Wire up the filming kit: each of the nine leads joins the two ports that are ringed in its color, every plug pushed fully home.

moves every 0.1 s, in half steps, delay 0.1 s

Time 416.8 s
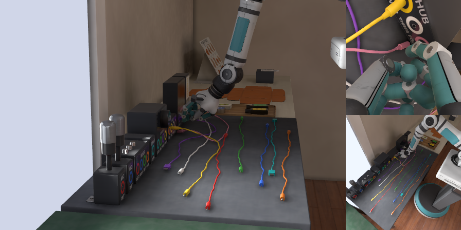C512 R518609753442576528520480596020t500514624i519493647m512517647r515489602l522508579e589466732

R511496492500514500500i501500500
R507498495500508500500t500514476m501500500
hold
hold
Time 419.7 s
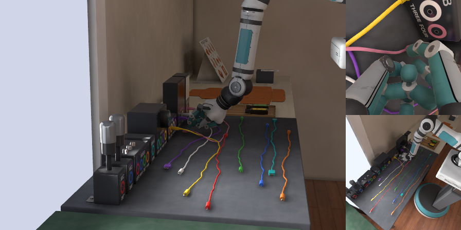C512 R523616753438570535528478593022t500515623i521493647m513518647r516488602l522508579e586473729

R494490509497512496500
R488488514497518494500
R487486515497522494500
R487484515497520496500
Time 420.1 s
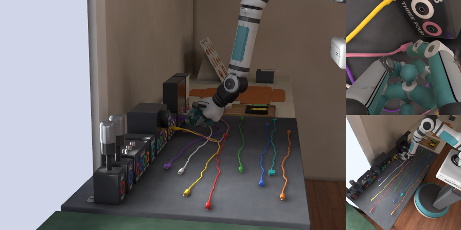C512 R521614755445573541538479590022t500515623i521493647m513518647r516488601l522508579e587471728

R490488510497516496500
R497494507
Rt500513477
hold
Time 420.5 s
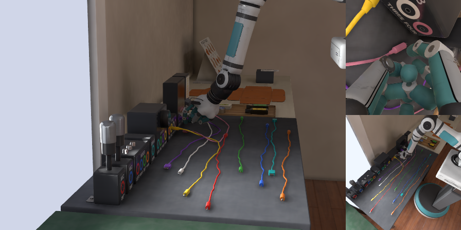C512 R520613757449574544544479587022t500515623i521493647m513518647r516488601l522508579e587470728

hold
R502498502t500484518i504499500m502503500r494499511
Rt500481512r493500512
Rt500482509m502503500r493500512
Rt500483505r496502509
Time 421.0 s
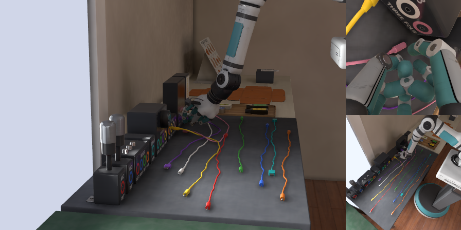C512 R520613757449574544544479587012t500498635i524492647m515520647r509488615l521508589e587470728

Rt500484506r498502508
Rr499502507
Rr499502507
Rr499502507
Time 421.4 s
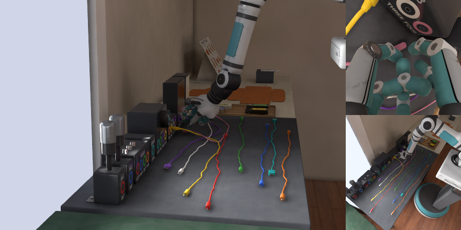C512 R520613757449574544544479587020t500483641i525492647m516521647r507491624l520507593e587470728

Rt500497502r498502507
Rt500493506
hold
Rt500496503r500501501
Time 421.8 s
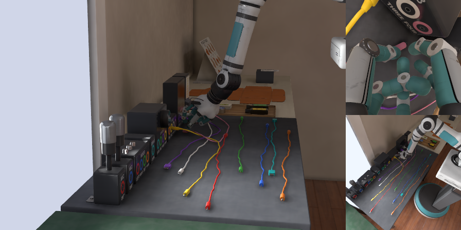C512 R520613757449574544544479587023t500477646i525492647m516521647r505493631l520507593e587470728

Rt500508500r504495491
Rt500524492r507491486
Rt500531481r507491485
Rt500533470r505494487
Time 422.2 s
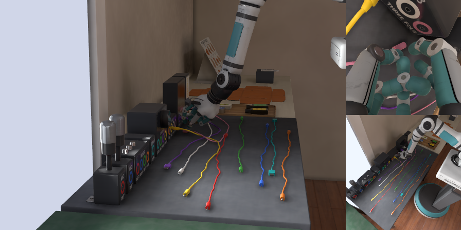C512 R520613757449574544544479587018t500491643i525492647m516521647r510488622l520507593e587470728

Rt500528469r502494489
Rt500524472r500494489
Rt500522469r499493488
Rt500520470r499493488
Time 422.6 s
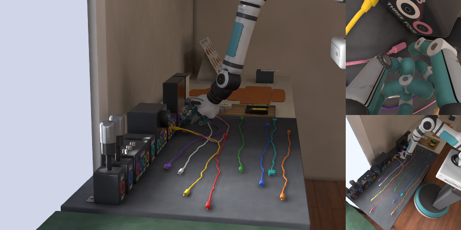C512 R520613757449574544544479587019t500508630i525492647m516521647r514489614l521507588e587470728

Rt500519474r499493488
Rt500519474r499493487
Rr499493487
Rt500518473r499493486
Rt500518472r499492486
Rt500517471r499492485
R498502500500506502500
R493508497503514506500t500517475r498492485
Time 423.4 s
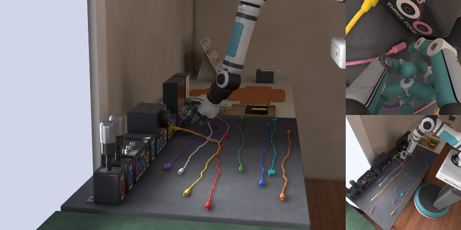C512 R519613757450574545546479586020t500511628i525492647m516521647r514490608l521508584e587471727

R489514496507520507500
R485518495508524509500t500517475r498493485
R489524496507520507500
R493528497505514505500t500516474
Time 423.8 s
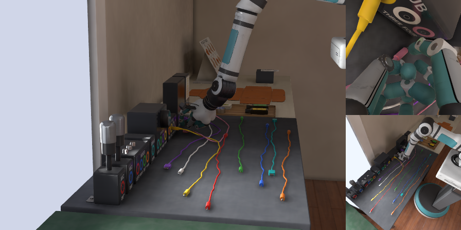C512 R517617756454569556559477577021t500512628i525492647m516521647r514491607l521509583e584479722

R498528500t500516472
R502526502t500516473
R502514502500500500500t500516476
Rt500516476
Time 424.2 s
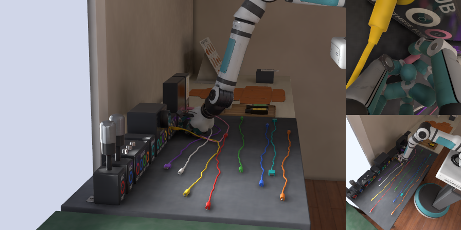C512 R516623756455568558562477575021t500512626i525492647m516521647r514491606l521509582e583485721

hold
Rt500516475
Rt500516474
Rt500516473
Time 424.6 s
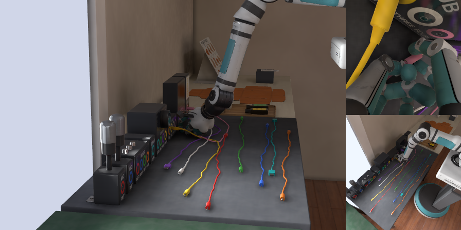C512 R516623756455568558562477575021t500513627i525492647m516521647r514491606l521509582e582485721

hold
Rt500515476
Ri496501500m497497500
Ri490503500m494492500
Rt500515475i491503500
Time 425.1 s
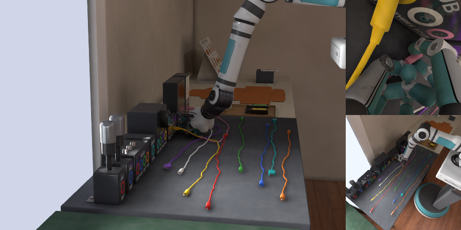C512 R516623756455568558562477575021t500513627i524492647m515521647r514491605l521509582e582485721

Rt500515474
Ri491504498m495492498
Ri488505496m494489496
R502502502t500516476i485507494m493486494
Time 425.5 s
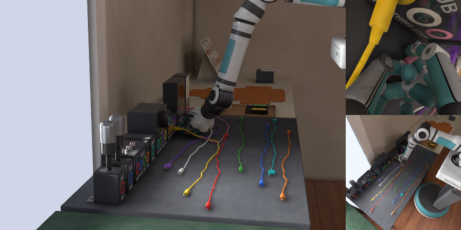C512 R516622756455568558562477575017t500512626i518493649m511516649r514490605l521509582e582485721

Ri484508491m493484491
Ri486509490m494483490
Ri489510492m496484491
Rt500515474i491511492m499484491
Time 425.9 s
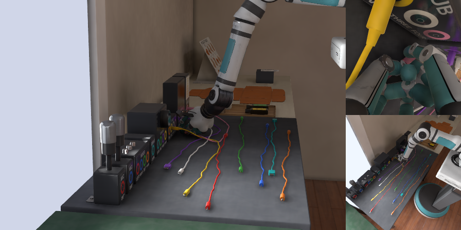C512 R516622756454567558562477575015t500513627i515493647m508514647r514491605l521509582e582485721

Rt500515473i492513492m501484491
Ri493514492m502483491
Rt500515476i493515492
Ri492517492m503481492
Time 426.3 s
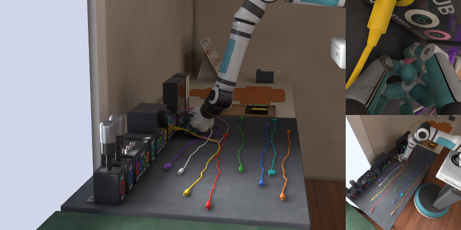C512 R516622756455567558562477575015t500513625i516493646m509514646r514490604l522508581e582485721

Ri491518492m502480492
R508494499
R516478497
R523466494
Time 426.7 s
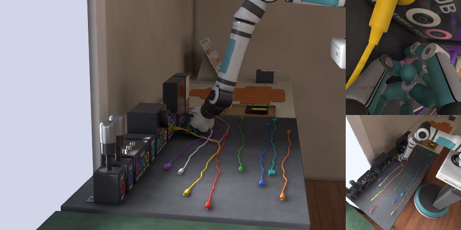C512 R516622756455568558562477575016t500513626i517494647m510514647r514490605l522508581e583485721

R533464490
R543464490500494500500
R549464491498484498500
R550470495498476498500
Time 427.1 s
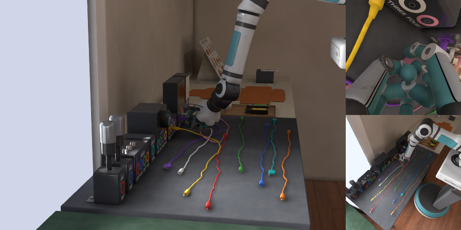C512 R523615754454568557561477576015t500513626i517494647m510514647r514490604l522508581e585476720

R547476499498470498500
R539482503497468496500
R527486505497466496500
R516490507497466496500
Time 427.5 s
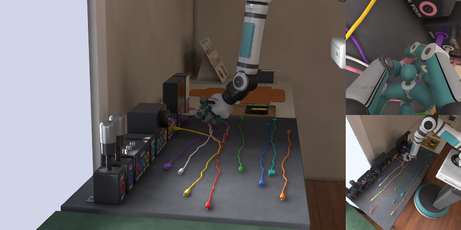C512 R533609752443570543540478589015t500513626i517494647m510514647r514490604l522508581e589465726

R504492509497466496500
R488494512497466496500
R476496515497466496500
R468500516498468498500
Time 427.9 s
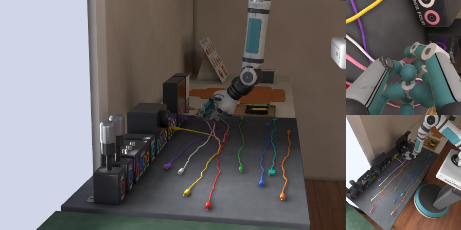C512 R532608754436572526516479596016t500513626i517494647m510514647r514490604l522508581e591463736

R463506517500468498500
R460512516500476498500
R464518513500488498500
R475516507
